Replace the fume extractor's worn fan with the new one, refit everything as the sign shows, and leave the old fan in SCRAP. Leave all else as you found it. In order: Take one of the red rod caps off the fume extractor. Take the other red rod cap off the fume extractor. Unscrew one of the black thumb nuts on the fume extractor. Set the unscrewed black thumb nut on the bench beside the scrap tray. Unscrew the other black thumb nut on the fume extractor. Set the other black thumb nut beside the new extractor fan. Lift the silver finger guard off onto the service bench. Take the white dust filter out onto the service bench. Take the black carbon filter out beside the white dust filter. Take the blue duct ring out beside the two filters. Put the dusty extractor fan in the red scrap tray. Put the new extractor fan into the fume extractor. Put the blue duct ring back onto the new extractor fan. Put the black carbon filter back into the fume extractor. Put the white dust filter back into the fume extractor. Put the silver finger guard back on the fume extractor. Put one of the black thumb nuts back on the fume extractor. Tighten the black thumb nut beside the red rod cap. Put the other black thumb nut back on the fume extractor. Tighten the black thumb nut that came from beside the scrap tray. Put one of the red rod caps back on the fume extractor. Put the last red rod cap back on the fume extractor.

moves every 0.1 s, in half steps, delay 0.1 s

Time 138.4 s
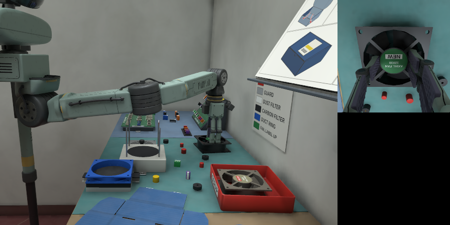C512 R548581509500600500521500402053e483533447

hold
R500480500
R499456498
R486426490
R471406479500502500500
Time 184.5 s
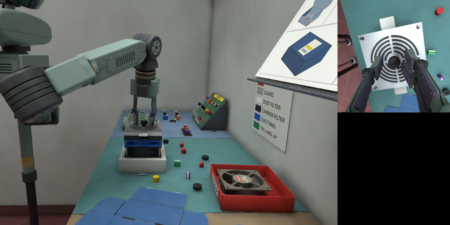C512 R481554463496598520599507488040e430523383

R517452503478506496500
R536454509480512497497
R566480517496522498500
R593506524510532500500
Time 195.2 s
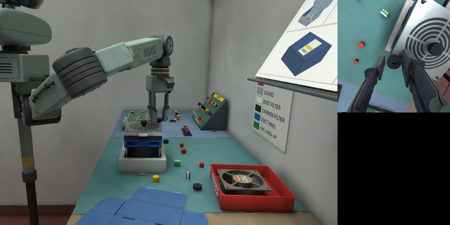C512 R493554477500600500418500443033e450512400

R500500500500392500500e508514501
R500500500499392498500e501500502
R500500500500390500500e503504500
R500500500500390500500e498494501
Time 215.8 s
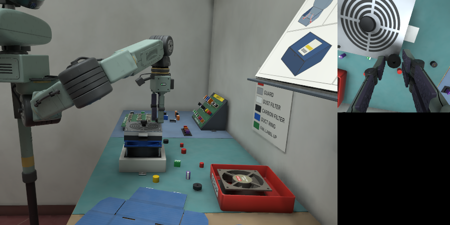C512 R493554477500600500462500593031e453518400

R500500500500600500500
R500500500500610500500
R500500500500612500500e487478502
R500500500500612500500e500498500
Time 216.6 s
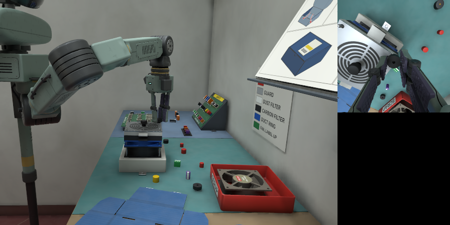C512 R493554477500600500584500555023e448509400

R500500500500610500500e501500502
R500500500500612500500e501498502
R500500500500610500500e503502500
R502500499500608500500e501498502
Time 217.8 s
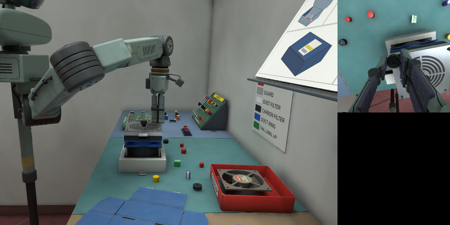C512 R493554477500600500478500403023e449509400

R502498499500614500500e498496501
R502498499500612500500e500498500
R500500500500598500500e502502499
R500500497500582500500
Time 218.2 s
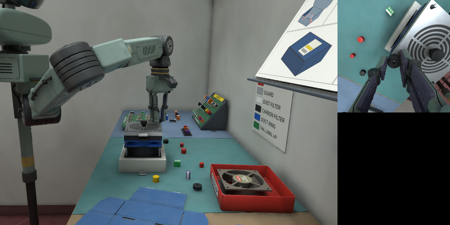C512 R493554477500600500415500447024e449510400

R500500500500572500500
R500500500500568500500
R501500502500556500500e489478505
R501500502500546500500e500498503
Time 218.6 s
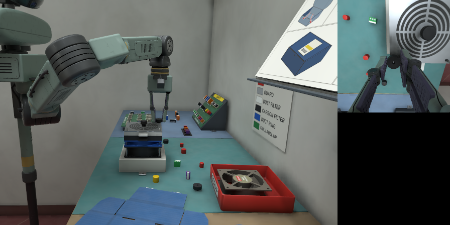C512 R493554477500600500400500498025e446505401

R500500500500526500500
R500500500500510500500
hold
hold
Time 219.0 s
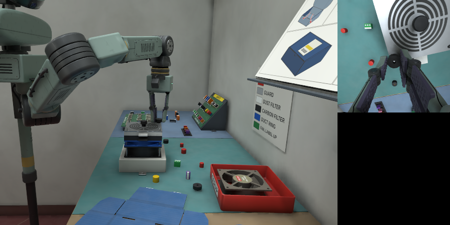C512 R493554477500600500402500518023e446505401

R499498498500502500515
hold
hold
R500500500
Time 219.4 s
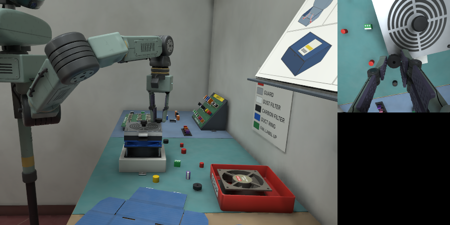C512 R493554477500600500402500519028e446505401

hold
hold
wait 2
R500480500
R504460495500494500500
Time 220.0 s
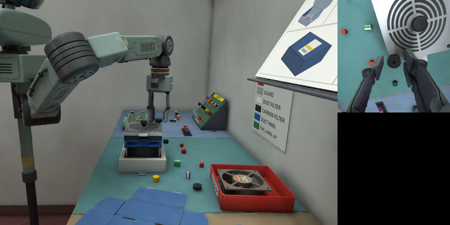C512 R493554477500600500402500519038e446504401

R517456468500470500500
R533470440500442500500
R546492416500420500500e506560467
R550510405500410500500e507572465
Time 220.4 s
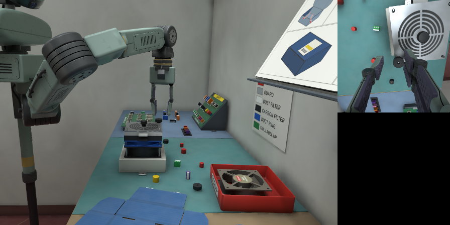C512 R497546471500600500400500498038e445506399

R551522402500408500500e500564468
R550528405499408498500e484530474
R550542408499410498500e475508479
R546554413497416500500e474504481
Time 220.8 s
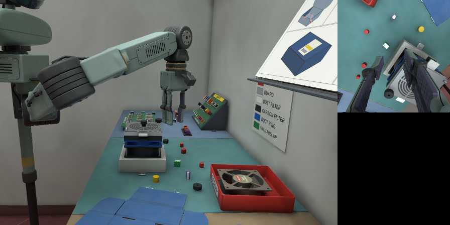C512 R507550451500600501423500436038e444518393

R546568413499418498500e483516483
R544570417499422498500e492536481
R542572421499422498500e497548482
R540572425499428498500e494530487
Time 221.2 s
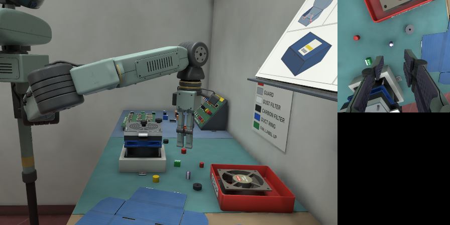C512 R517562432499600501472500404038e441522389

R531564441499444498500e495514493
R518546467499468498500
R508528487499484498500
hold
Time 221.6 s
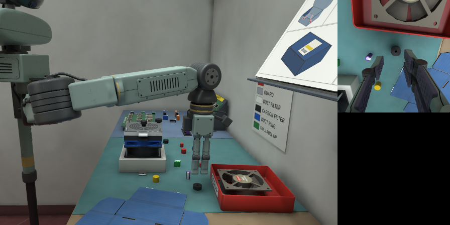C512 R523575420499600500512500401038e441527387

R500500500
hold
R502502499
R500512500
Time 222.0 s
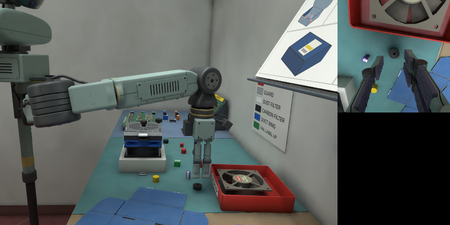C512 R524577420500600500514500401038e441528387

R500526500
R499538498
R500546500
R500540500
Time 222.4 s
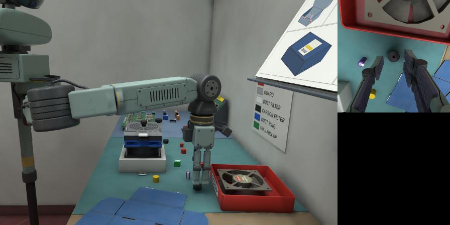C512 R524583420500600500514500401038e440530386

R500528500
R500514500
hold
hold
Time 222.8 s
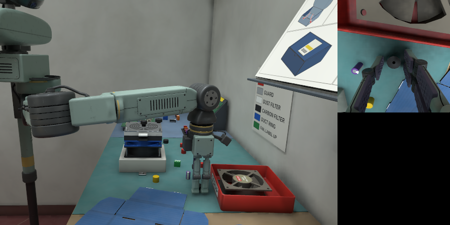C512 R524588420500600500514500401038e440533386

R500500500500500500476
hold
hold
hold
hold
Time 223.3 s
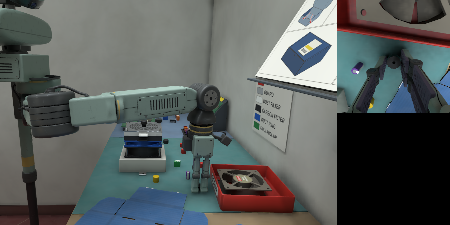C512 R524588420500600500514500401024e440533386

hold
hold
hold
hold
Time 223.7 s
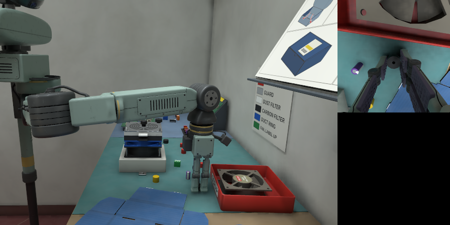C512 R524588420500600500514500401023e440533386

hold
R500480500
R498456501500496500500
R487430506500476500500
R475420513500452500500
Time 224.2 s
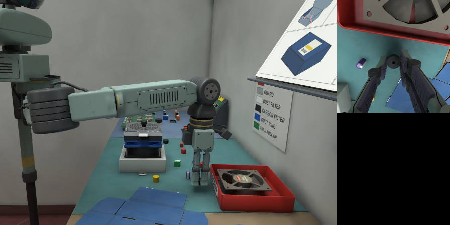C512 R523582420500600500517500401023e440531386

R461428521500428500500
R451444525500410500500e473472493
R446456528501400502500e468468493
R446458528501400502500
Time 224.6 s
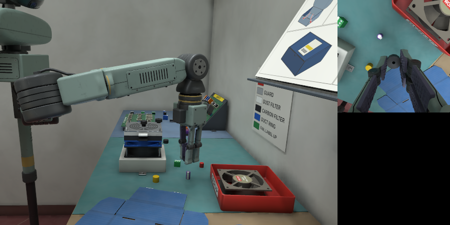C512 R515568425501600500567499426023e436525385

R448458530500400503500e478488493
R448456530498398501500e473474497
R446456528501398502500e475478496
R446456528501398502500e473478497
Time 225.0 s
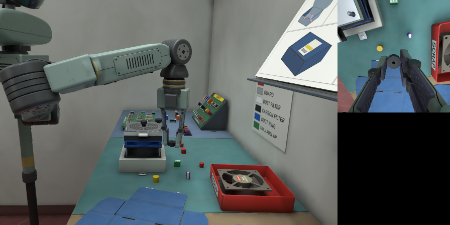C512 R503558431501600499600499490023e430520384

R448462527501400502500e476482497
R446466528500400500500e482488498
R446472528501400502500e480488497
R446478528500398503500e483492497
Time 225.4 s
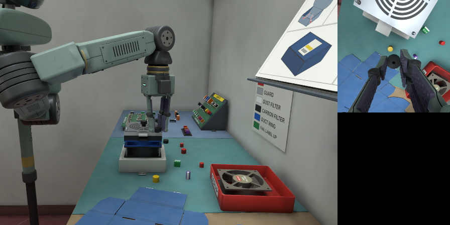C512 R492550437501600500580499560023e424516383

R449482529500400503500e483492497
R448486530500398500500e485500496
R446486528500398500500e485498496
R446488528501398502500e483494497
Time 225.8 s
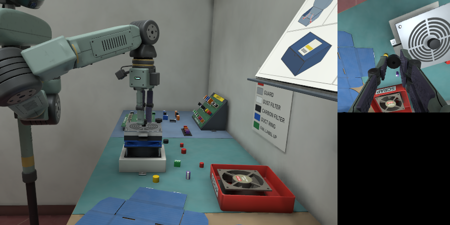C512 R481547443501600500520500598023e421514382

R446492528500396503500e490500497
R451502528501404502500e507524493
R467520519501434502500
R484534509500470500500
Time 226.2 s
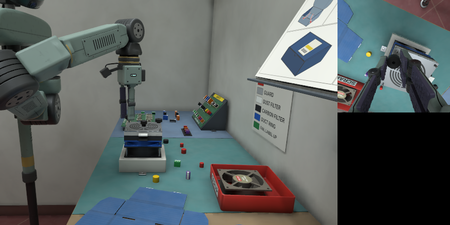C512 R470546449501600500451500587023e419516381

R495526503500490500500
R500508500
hold
hold
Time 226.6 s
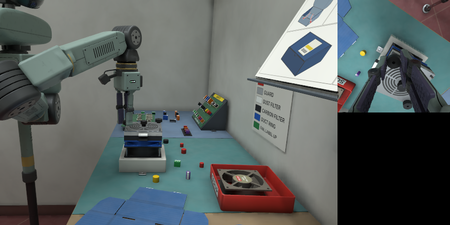C512 R469550449500600500444500583023e420521380

R498508501
R498516501
R500518500
R500516500
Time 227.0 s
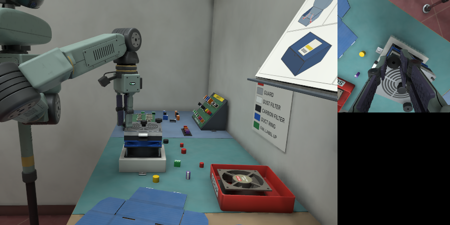C512 R469552449500600500444500583023e420522380

R500510500
hold
hold
R500504500500546500500e478470503
R500504500500594500500
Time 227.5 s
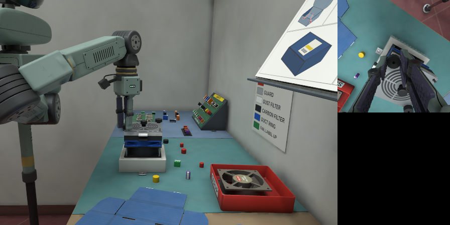C512 R469553449500600500445500583023e420523379

R500504500500616500500e449430514
R500504500500616500500e460448513
R500504500500616500500e477470509
R500504500501618502500e494492502
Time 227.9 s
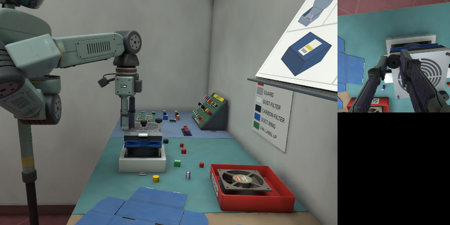C512 R469554449500600500514500599023e412511382

R500504500500616500500e499500498
R500504500500616500500e503506498
R500504500500618500500e505510497
R500502500500616500500e500504497
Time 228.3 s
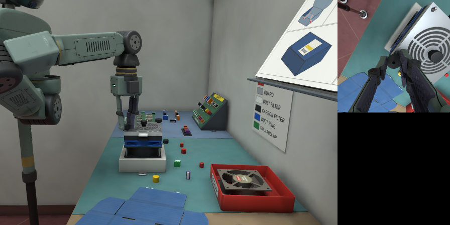C512 R469554449500600500584500555023e411510382

R500502500500618500500e494498499
R500502500500616500500e497500500
R499502498500614500500e499502498
R499502498500614500500e499502498
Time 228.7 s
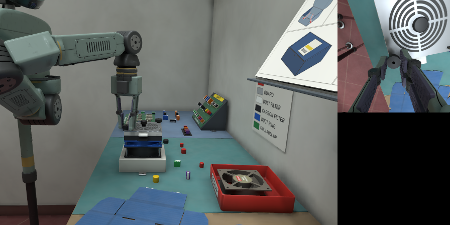C512 R469554449500600500596500474023e411510382

R500502500500616500500e497498500
R500502500500618500500e503506498
R500502500500618500500e499502498
R500502500500616500500e496496501
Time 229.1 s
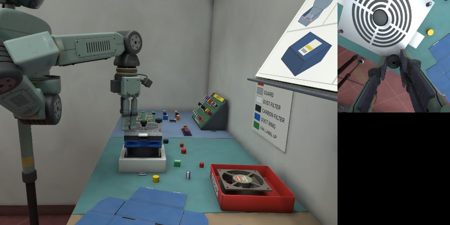C512 R469554449500600500546500411023e411510382

R500502500500616500500e496496501
R500502500500614500500e503506498
R500502500500616500500e503506498
R500502500500616500500e497496502
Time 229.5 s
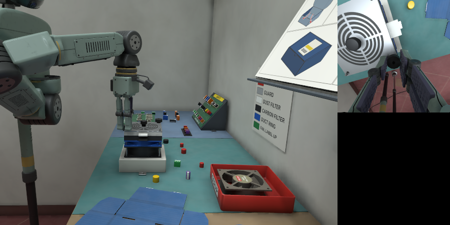C512 R469554449500600500464500407023e411510382

R500502500500616500500e498498501
R500502500500616500500e500500500
R500502500500616500500e504502499
R500502500500606500500e500498500
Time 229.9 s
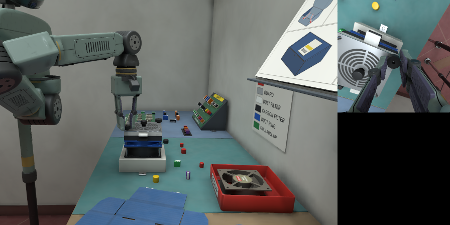C512 R469554449501600500407501464023e411510382

R500502500501570502500
R500502500501528502500
hold
hold
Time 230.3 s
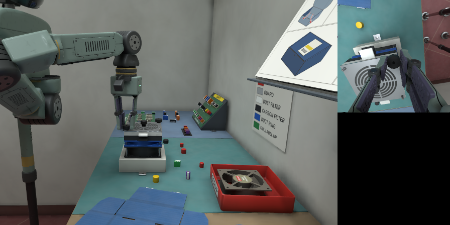C512 R469554449500600500401500515023e410509382

R500502500500456500510e523534491
R500502500500412500509
R500502500501390502500e530542491
R500500500498392501500e510510497
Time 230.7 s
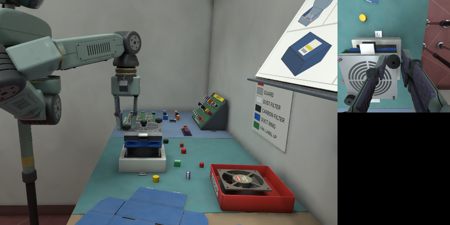C512 R469554449501600500401501484032e414515380

R498498501500392500500e504504499
R500500500500390500500e503502500
R500500500500394500500e498498501
R500500500500394500500e498496501
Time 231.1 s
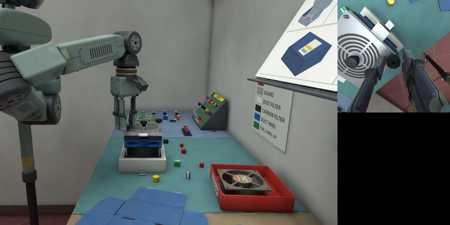C512 R469554449500600500442500419033e416517380

R500500500500392500500e502502499
R500500500500392500500e504504499
R500500500500392500500e500500500
R500500500500392500500e496496501
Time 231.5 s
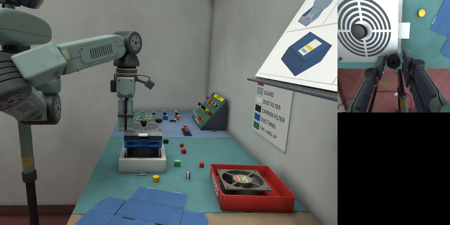C512 R469554449500600500516500401033e416517380

R500500500500390500500e500500500
R500500500500392500500e502504499
R500500500500394500500e499500498
R500500500500392500500e497498500
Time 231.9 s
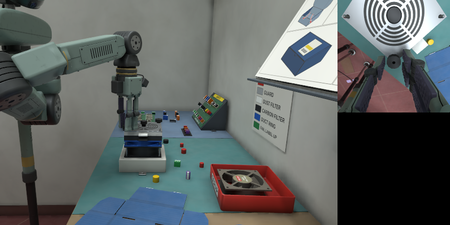C512 R469554449500600500581500442033e416517380

R500500500500392500500e502502499
R500500500500394500500e502504499
R500500500500390500500e497498500
R500500500500390500500e497498500
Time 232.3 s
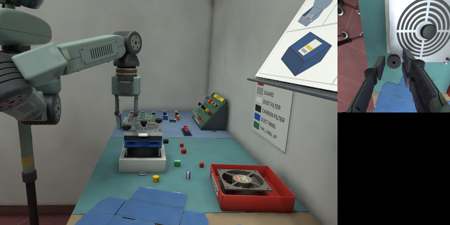C512 R469554449500600500599500516033e416517380

R500500500500390500500e502502499
R500500500500390500500e503502500
R500500500500394500500e498498501
R500500500500394500500e498498501
